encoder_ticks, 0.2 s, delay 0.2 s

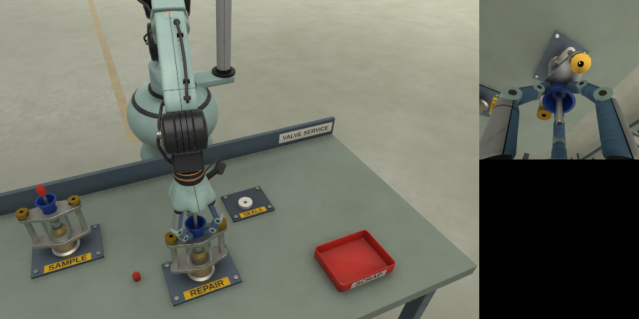R joints 11 45 73 1 56 -11, 601 -120 966, 1 0 -100, 100 -2 1, 28, tips 0 -23 145, 19 11 145, -18 10 145. Torso joints 315. Base. Camera 1126 -243 1566, -73 31 -61, 40 92 0
2177,2564,2882,2062,2691,1922,28,0,-23,145,19,11,145,-18,10,145,315,0,0,2048

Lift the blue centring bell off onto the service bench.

2178,2524,2857,2062,2756,1923,13,0,-17,143,11,6,142,-11,6,142,315,0,0,2048
